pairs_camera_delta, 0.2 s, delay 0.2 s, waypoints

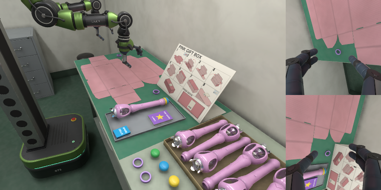R -49 -209 1003, 36 46 81, 58 -79 19, 79, tips 0 -49 146, 12 47 147, -12 47 147. L -288 -484 1387, 53 65 55, -84 49 23, 79, tips 0 48 146, 12 -48 147, -12 -48 147. Base. Camera 628, 0 -81 -58

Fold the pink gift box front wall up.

R: position x=+0 y=+15 z=+10 rotation rx=+0.2 ry=-0.1 rz=+0.0 grip=-1 thumb thumb_x=+0 thumb_y=+0 thumb_z=+0 index index_x=+0 index_y=+0 index_z=+0 middle middle_x=+0 middle_y=+0 middle_z=+0 | L: position x=+0 y=+14 z=+10 grip=-1 thumb thumb_x=+0 thumb_y=+0 thumb_z=+0 index index_x=+0 index_y=+1 index_z=+0 middle middle_x=+0 middle_y=+1 middle_z=+0 | base forward=+0 left=+1 turn_left=+0.0
